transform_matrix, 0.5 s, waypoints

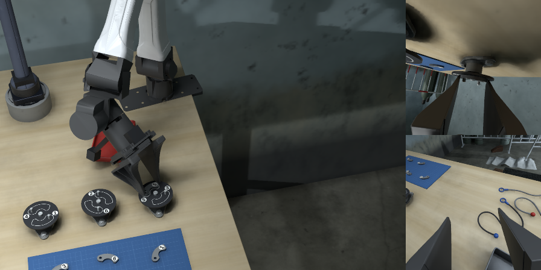R 300 -326 118, 82 33 -47, 42 -90 11, 75. L 358 174 43, 69 36 -62, -46 89 0, 41. Camera 1217 -51 1098, -65 26 -72, 37 93 0
right matrix: 0.383 0.421 0.822 0.300 0.288 -0.900 0.327 -0.326 0.878 0.112 -0.466 0.118; gripper: 0.075
left matrix: -0.553 -0.461 0.694 0.358 -0.283 0.887 0.364 0.174 -0.784 0.005 -0.621 0.043; gripper: 0.041

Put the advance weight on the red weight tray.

left matrix: -0.547 -0.447 0.708 0.353 -0.284 0.894 0.345 0.172 -0.787 -0.012 -0.616 0.067; gripper: 0.031
